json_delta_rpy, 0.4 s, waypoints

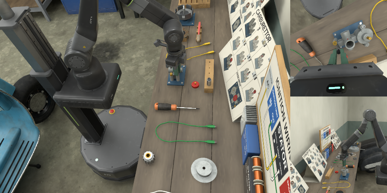R 497 29 916, 0 0 -100, 31 95 0, 11. Base. Camera 635 -717 1732, -25 57 -78, 97 18 -18

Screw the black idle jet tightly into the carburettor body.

{"arm": {"position": {"x": -0.4, "y": 0.0, "z": -9.2}, "grip": 0.00}, "base": {"forward": 0.1, "left": 0.2, "turn_left": 0.0}}
